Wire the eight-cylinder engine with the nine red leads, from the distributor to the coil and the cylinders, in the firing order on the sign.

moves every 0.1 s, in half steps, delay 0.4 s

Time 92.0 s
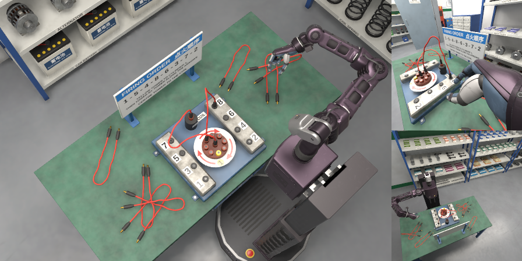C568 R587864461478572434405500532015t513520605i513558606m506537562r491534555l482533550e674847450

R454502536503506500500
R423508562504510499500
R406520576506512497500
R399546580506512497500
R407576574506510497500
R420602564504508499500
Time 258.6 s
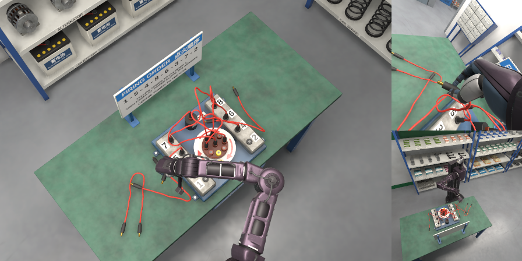C568 R484873359501600507405499531001t512530603i513549604m506538553r492536547l482535543e573840338

R605548537545452501500e574596431
R605560537544452504500t507523490i504480491
R599568542544452509500t506515495i502488496
R588574547542454509500t506512496i501492497e532576437
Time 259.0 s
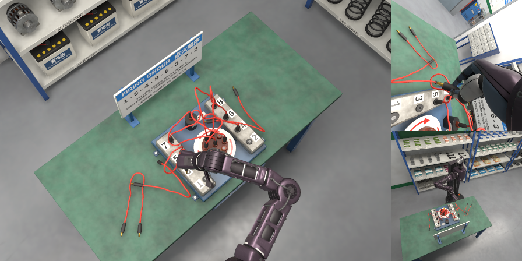C568 R504871367499594535400499499001t510530603i513549604m506538553r492536547l482535543e588852329

R560574554535460510500t506512496
R523572560528468509500i501491497
R493562561519478507500i501490497
R478552552512486503500t499505498i501494498
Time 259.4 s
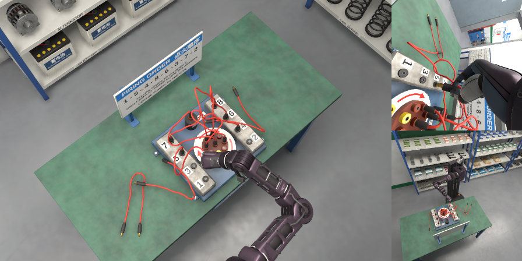C568 R523882375480580556405499468001t510529604i513549604m506538553r492536547l482535543e598869316

R479534536507492501500t499506498i501493497r500500501
R488516517t498496503i500502502m500499510r500498509l501498507
Rt499497503
Rt499499502i500501502
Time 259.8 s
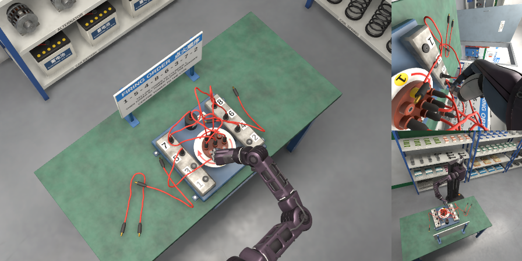C568 R527895387463569563413499450000t515536602i514545603m506538553r492536547l482535543e594873318

Rt499503501i500497501
R497500499i500496500
Rt500505498i500494498
Rt502518493i503482493m500500498r500500498l500500499
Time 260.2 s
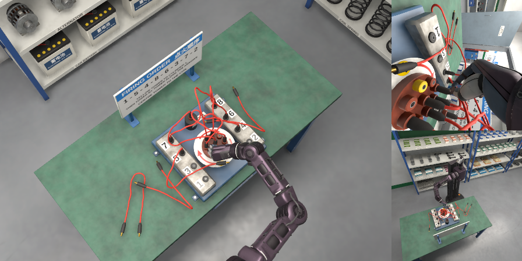C568 R525898390461567563415500448000t513533604i514547605m506536561r492534555l482533549e593873319

Rt503521491i504480491m500500497l500500498
R507488497500504500500t502517493i503484493
R523466492499514503500t502503497i501496497m499500500l500500499
R542440487497528503500t501488500i499511500m500500502r500500501l500500501
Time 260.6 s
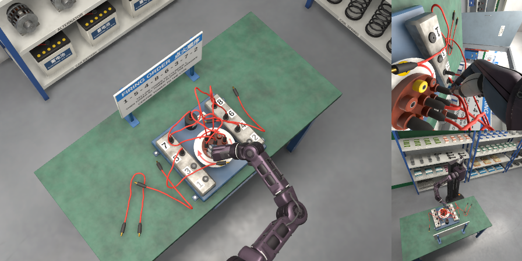C568 R525898390462567563415500448000t512535605i514544606m506537563r492534556l482533550e593873319

R560414481496538506500t501482500i499517501r500500502
R572398480496544506500i499515501e535498457
R577392480496548506500l500500501e531496462
R578390482499550507500i499503500e525494469
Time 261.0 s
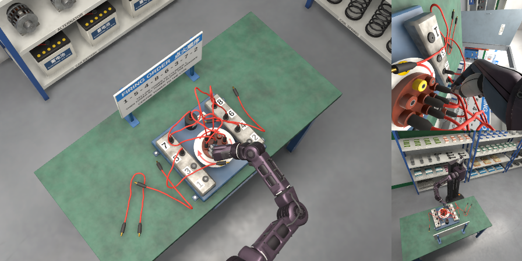C568 R528895390464567565412499453000t512536604i514544605m505537560r492534554l482533548e596873316

R576392483499550507500t500499500i499501500e520488477
R569400483499546507500e520480482
R557418485498538505500t500501500e521468484
R539442489499526503500e516472488
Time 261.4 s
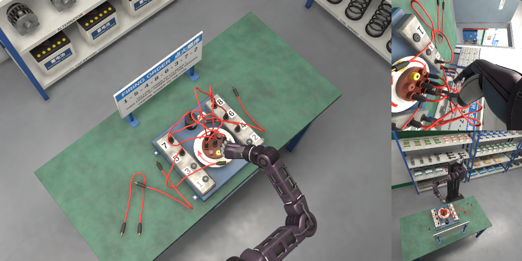C568 R542876387482568571402495480016t512519604i513559606m506537562r492534556l482533550e602872309

R520468495
hold
hold
hold
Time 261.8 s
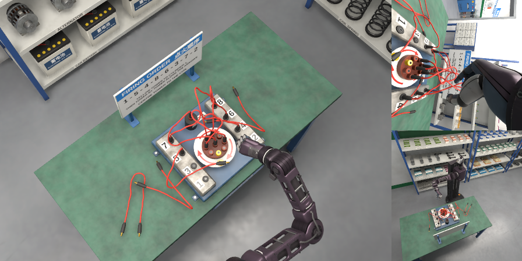C568 R556858384499568573401490508017t512519604i512560606m506537562r492534556l482533550e606867305

hold
hold
R495500498
R493502499
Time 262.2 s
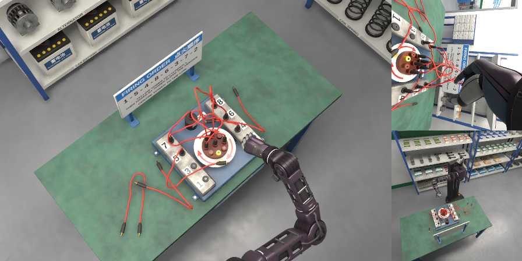C568 R557856383502568573401490511016t512520604i512560606m506537562r492534556l482533550e606866305

hold
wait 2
B501503500
B503512501
B506526501
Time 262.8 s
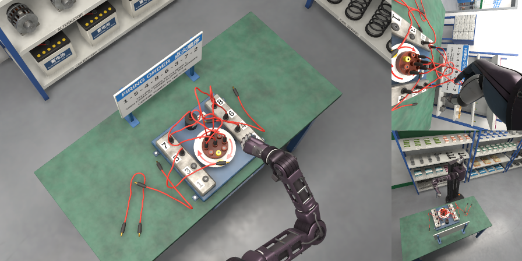C568 R557856383502568573401490511016t512520604i512560606m506537562r492534556l482533550e606867305

B509541502
B512553502
B513560503
B514562503
B513560503
